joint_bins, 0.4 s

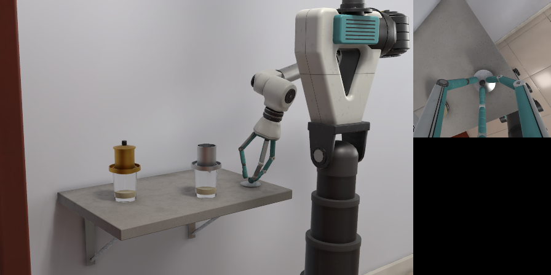R joints 83 32 -108 128 -127 72 73, 360 -10 28, 27 15 -95, -83 -47 -31, 22, tips 0 -17 199, 15 9 199, -15 9 199. Torso joints 384. Camera -896 1000 446, 82 -55 -18, -55 -83 1

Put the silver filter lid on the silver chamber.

128 128 128 128 128 128 128 19 128 132 128 125 126 128 130 126 128 128
